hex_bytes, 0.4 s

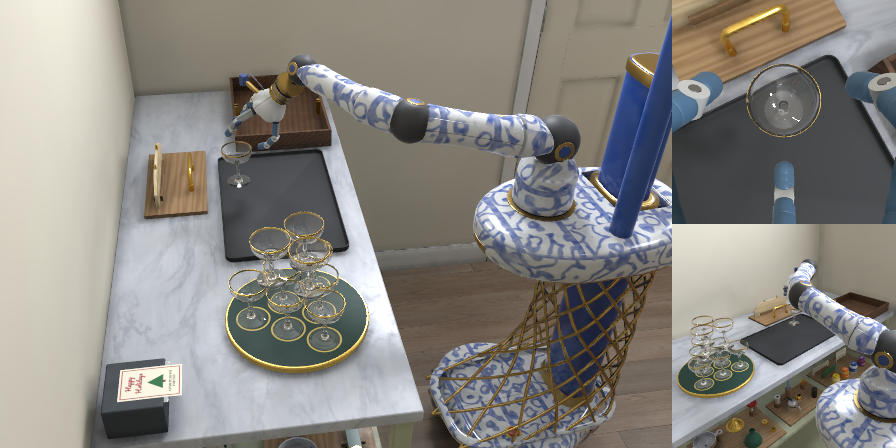R -223 965 1677, -61 77 19, 62 32 72, 96, tips 0 -56 147, 49 28 147, -48 28 147. Camera 1135, 1 60 80, 100 -1 0

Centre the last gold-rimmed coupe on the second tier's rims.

75A86496080080080051D800800800800800800800800800
